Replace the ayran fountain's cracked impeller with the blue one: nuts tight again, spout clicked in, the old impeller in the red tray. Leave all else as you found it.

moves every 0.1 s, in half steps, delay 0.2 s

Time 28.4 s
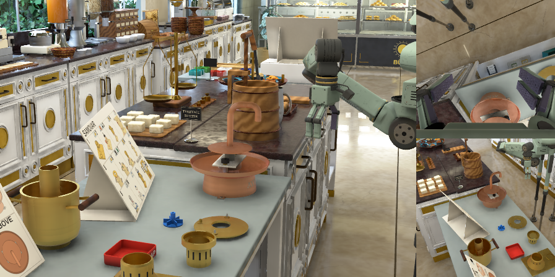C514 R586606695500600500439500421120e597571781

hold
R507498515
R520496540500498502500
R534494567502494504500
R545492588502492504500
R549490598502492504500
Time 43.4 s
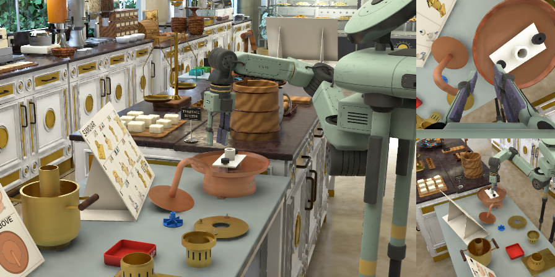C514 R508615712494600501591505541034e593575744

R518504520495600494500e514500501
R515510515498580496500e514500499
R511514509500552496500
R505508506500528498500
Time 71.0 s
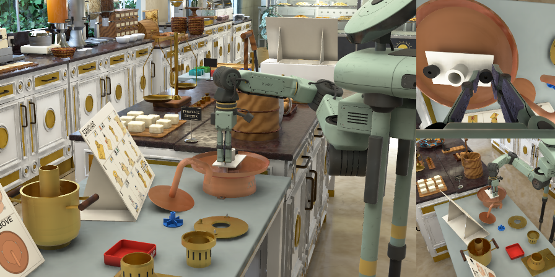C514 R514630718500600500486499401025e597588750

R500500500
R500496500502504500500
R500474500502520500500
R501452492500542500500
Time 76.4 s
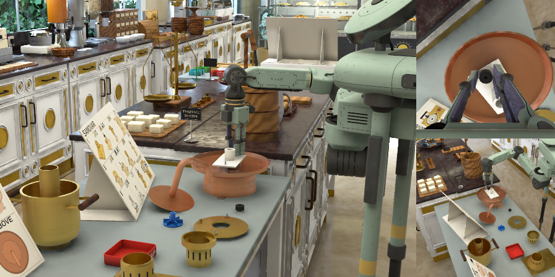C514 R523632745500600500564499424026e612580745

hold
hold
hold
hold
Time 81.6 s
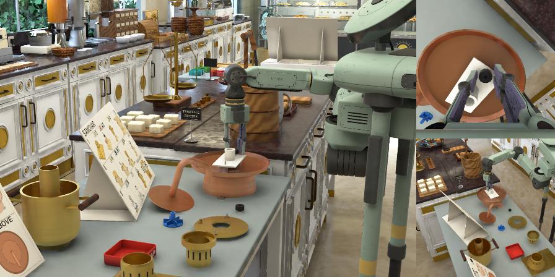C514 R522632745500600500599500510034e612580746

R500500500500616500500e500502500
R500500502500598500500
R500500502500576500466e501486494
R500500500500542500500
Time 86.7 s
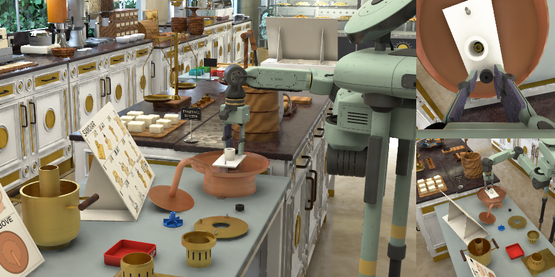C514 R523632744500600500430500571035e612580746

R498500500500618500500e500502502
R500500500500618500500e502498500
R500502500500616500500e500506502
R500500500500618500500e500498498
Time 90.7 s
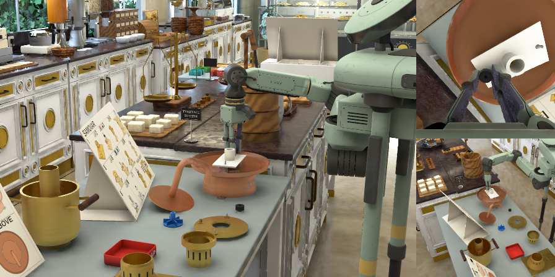C514 R522631745500600500440500420025e610590749

R502500500498492500500
R500500498498546500500
R500500500500594500500
R500500500500614500500e509456485
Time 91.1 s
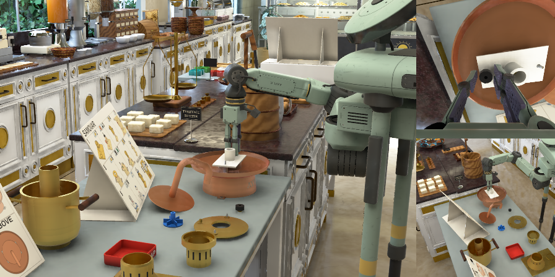C514 R523631745500600500444500417034e610591750

R500500498500616500500
R500500500500616500500
R502500500500616500500e503484492
R502498500498618500500
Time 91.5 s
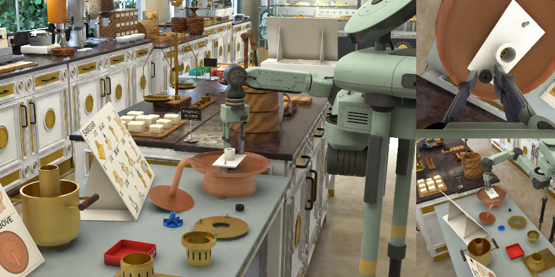C514 R522631745500600500401500490034e612581746

R500500498498616500500e502500500
R498500500500618500500e500504502
R498502500500618500500e498508504
R500500500502618500500e500496498
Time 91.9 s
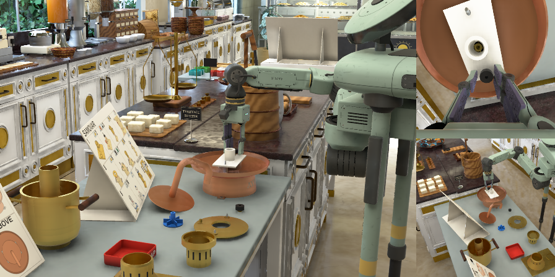C514 R522631745500600500438500579034e612581746

R500500498500618500500e500500500
R500500500500620500500e500504502
R498500500500616500500e498504502
R498500500500616500500e500498500
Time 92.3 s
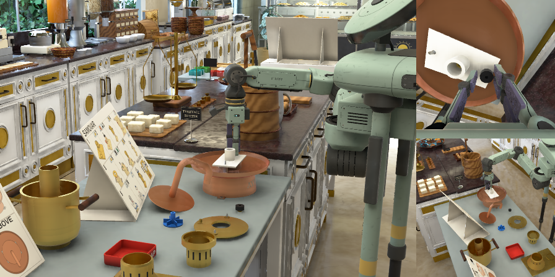C514 R522631744500600500513500599034e612581746

R500500500500618500500e500500500
R500500502500618500500e500498498
R500500502500618500500e500496498
R500498500500618500500e498504502
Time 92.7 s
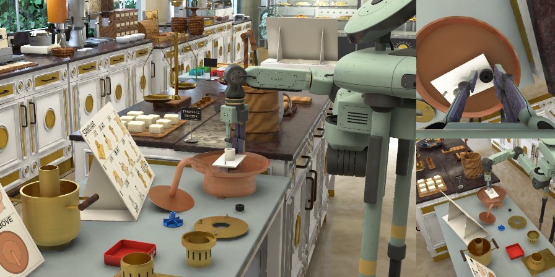C514 R522631744500600500585500552034e612581746

R500500500500618500500e500498500
R500502500500616500500e498500500
R500500500500616500500e500496498
R500500500500598500500
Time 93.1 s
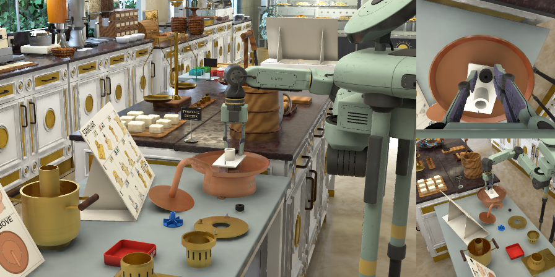C514 R522631745500600500594500466034e612580746

R500500502500578500466e498500500
R500500500500544500500e497520508
R500500500
hold
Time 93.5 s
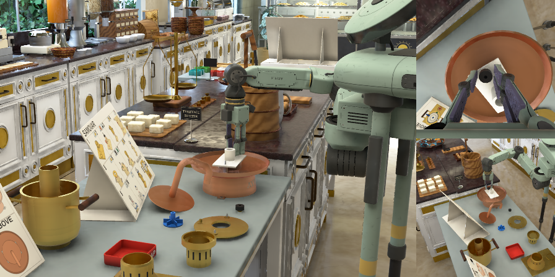C514 R522631745500600500560500420029e612581746

R500498500500498500500
hold
hold
hold
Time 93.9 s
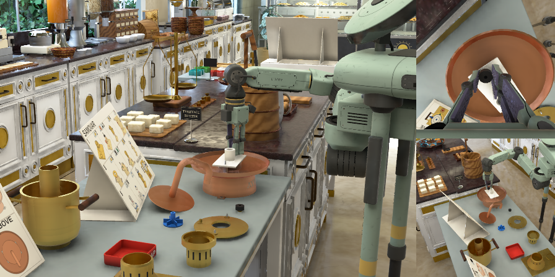C514 R522631745500600500560500420025e612581746

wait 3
R500496500
hold
hold
R500496500500452500500
R500496500500404500500
R500496500500386500500
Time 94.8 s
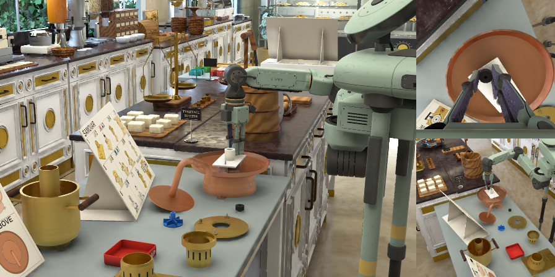C514 R522631745500600500564500423025e612583747

R500496500500386500500
R500496500500382500500e494510505
R500496500500382500500
R500496500500382500500e500494498
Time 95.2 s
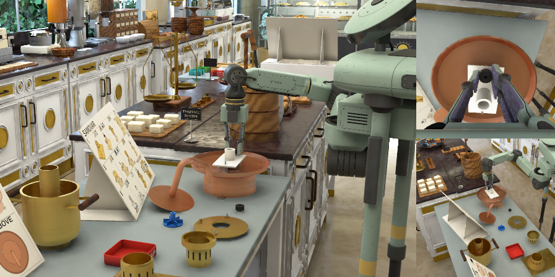C514 R522631745500600500600500499025e611589749

R500496500500382500500
R500496498500382500500e500498500
R500496498500384500500e500498500
R500496498500382502500e504488496
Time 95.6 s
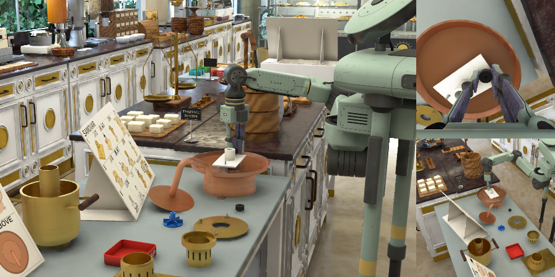C514 R522631745500600500563500578024e610590749

R500496498500382502500e502496498
R500496498500382500500e500500500
R500496498500382500500e500500500
R500496498500384502500e502494498
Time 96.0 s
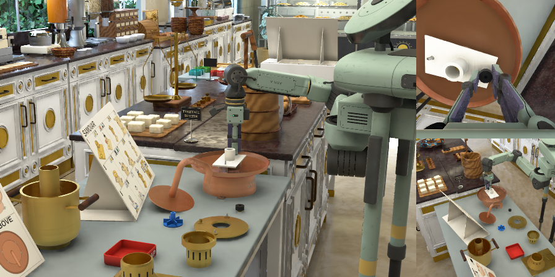C514 R523631745500600500478500598024e610589749

R500496498500382500500e502498500
R500496498500382500500e502498500
R502496498498384500500e502496498
R502496498498382500500e500506502
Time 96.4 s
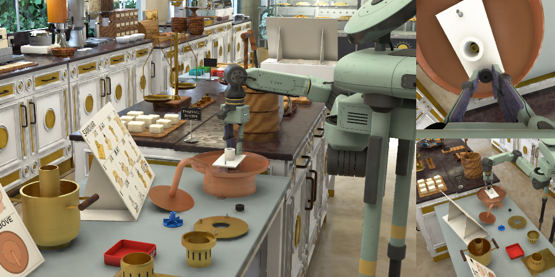C514 R522631745500600500410500544024e611589749

R502496498500380500500e502498500
R502496498500380500500e500500500
R502496500498386500500e502490496
R502496500498404500500
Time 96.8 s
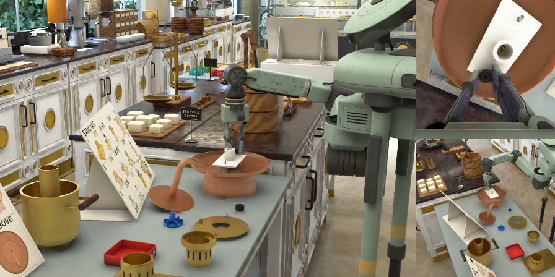C514 R522631745500600500410500457024e611589749

R502496500500424500510
R502496500500456500500
R502496500500492500500
R502496498498546500500
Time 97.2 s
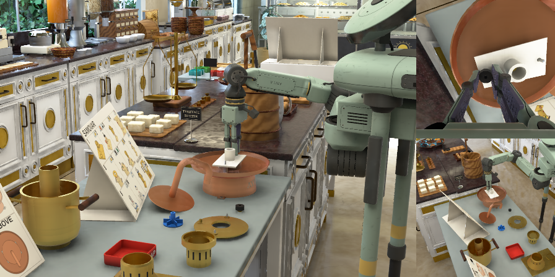C514 R522631745500600500455500411026e610591750

R500502500498592500500e507464487
R500502500500614498500
R500500498500616500500
R500500498500618500500
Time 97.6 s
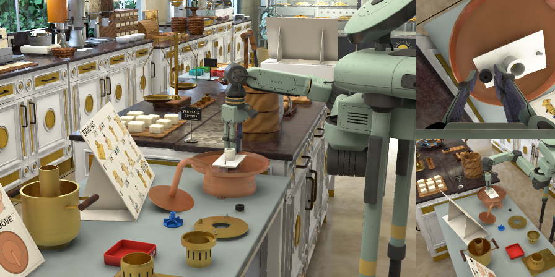C514 R523631745500600500421500438035e611584747

R502500500500618500500e503486494
R500498500500620500500e502504502
R500500500500618502500e502504502
R500500500500616500500e502498500
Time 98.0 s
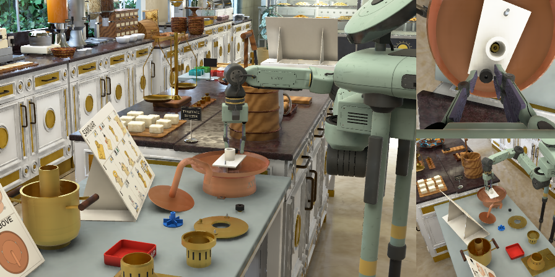C514 R523631745500600500406500535035e612580746

R500500498500614500500e500496498
R498500500500614500500e498506502
R498500500500618500500e500500500
R498500500500616500500e500500500
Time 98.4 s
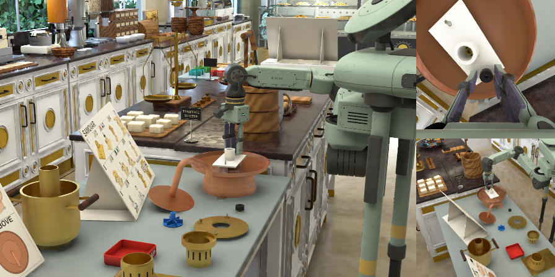C514 R523631744500600500458500591035e612580746

R500500500500616500500e502496498
R500500500500618500500e500506502
R500500500500618500500e500500500
R498500500500616500500e500500500
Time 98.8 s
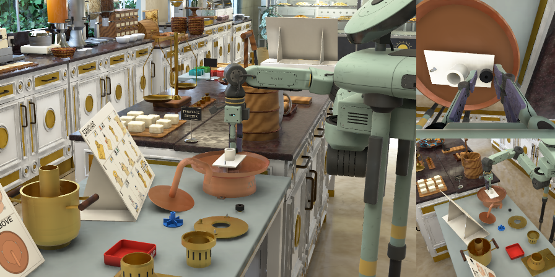C514 R522631745500600500545500590035e612580746

R500500500500618500500e500500500
R500500500500618500500e500504502
R500500502500616500500e500496498
R500500502500618500500e500498500
